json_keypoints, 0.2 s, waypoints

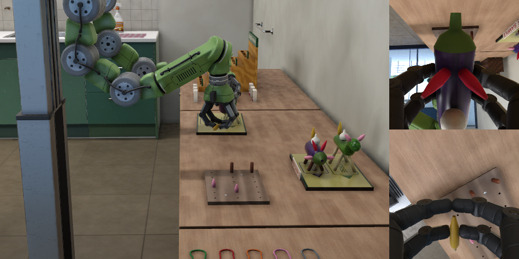R 497 -203 158, 5 10 -99, 88 -48 0, 0, tips 18 -8 130, 18 5 130, -18 12 130, -18 -13 130. L 531 19 202, -1 -88 -47, 100 -4 5, 39, tips 18 27 146, 18 -28 146, -18 -30 146, -18 29 146. Base. Camera 357 -1936 646, 3 96 -27, 100 -3 0
{"right": {"points": [490.6, -215.6, 277.1, 488.2, -198.3, 158.0, 505.7, -208.0, 157.9], "thumb": [18.1, -8.5, 130.1], "index": [18.4, 4.9, 129.8], "middle": [-18.4, 12.5, 129.9], "ring": [-18.4, -12.6, 129.8]}, "left": {"points": [531.9, 125.1, 258.2, 559.9, 18.0, 203.2, 501.1, 20.5, 199.9], "thumb": [18.5, 27.2, 146.3], "index": [18.4, -27.7, 146.4], "middle": [-18.4, -29.6, 146.3], "ring": [-18.4, 29.5, 146.4]}, "base": [0.0, 0.0, 0.000]}

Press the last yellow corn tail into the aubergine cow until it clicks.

{"right": {"points": [490.0, -192.1, 321.0, 490.7, -166.5, 203.4, 509.1, -175.3, 203.3], "thumb": [18.1, -7.4, 129.7], "index": [18.4, 3.4, 128.7], "middle": [-18.4, 9.9, 128.7], "ring": [-18.4, -10.0, 128.6]}, "left": {"points": [531.9, 125.2, 258.6, 552.5, 18.5, 203.2, 508.6, 20.3, 200.7], "thumb": [18.9, 3.5, 137.7], "index": [19.4, 6.2, 132.4], "middle": [-18.4, 6.4, 131.3], "ring": [-17.4, -4.5, 133.4]}}
